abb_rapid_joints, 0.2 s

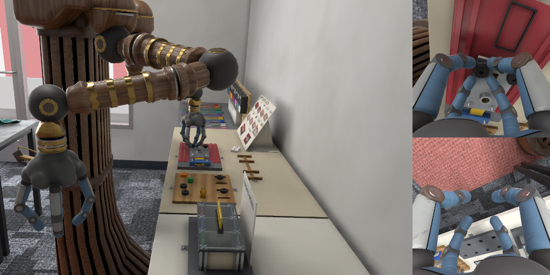R joints 37 87 103 122 100 81 0, 48 -720 199, 0 0 -100, 94 34 0, 60, tips 0 -40 179, 40 0 179, 0 40 179, -40 0 179. L joints 107 53 -120 137 -136 99 98, 366 357 58, 0 -1 -100, 48 88 -1, 37, tips 0 28 179, 28 0 179, 0 -28 178, -28 0 178. Torso joints 463. Base. Camera 349 -1459 644, 5 96 -29, 100 -3 5
T_ROB_R: MoveAbsJ [37.0,86.6,103.0,121.7,99.9,81.0,0.1], vmax, fine, tool0;
T_ROB_R: g_MoveTo 59.8;
T_ROB_R: Set_thumb [0.0,-39.8,178.7];
T_ROB_R: Set_index [39.6,0.0,178.8];
T_ROB_R: Set_middle [0.0,39.6,178.8];
T_ROB_R: Set_ring [-39.7,0.0,178.8];
T_ROB_L: MoveAbsJ [106.8,52.7,-120.3,136.5,-135.5,99.2,97.6], vmax, fine, tool0;
T_ROB_L: g_MoveTo 37.1;
T_ROB_L: Set_thumb [0.0,28.3,178.7];
T_ROB_L: Set_index [28.0,0.4,178.8];
T_ROB_L: Set_middle [0.1,-28.4,178.4];
T_ROB_L: Set_ring [-28.5,-0.3,178.4];
Set_torso [463.0];
Set_base [0.0,0.0,0.0];

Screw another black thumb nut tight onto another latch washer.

T_ROB_R: g_MoveTo 59.7;
T_ROB_R: Set_thumb [0.0,-39.4,179.0];
T_ROB_R: Set_index [39.6,0.0,179.4];
T_ROB_R: Set_middle [0.0,39.6,179.4];
T_ROB_R: Set_ring [-39.6,0.0,179.4];
T_ROB_L: MoveAbsJ [107.0,52.6,-120.4,136.6,-135.7,99.2,120.3], vmax, fine, tool0;
T_ROB_L: g_MoveTo 37.3;
T_ROB_L: Set_thumb [0.0,28.5,178.8];
T_ROB_L: Set_index [28.1,0.4,178.9];
T_ROB_L: Set_middle [0.2,-27.9,178.6];
T_ROB_L: Set_ring [-28.2,-0.2,178.9];
Set_base [0.0,0.1,0.0];
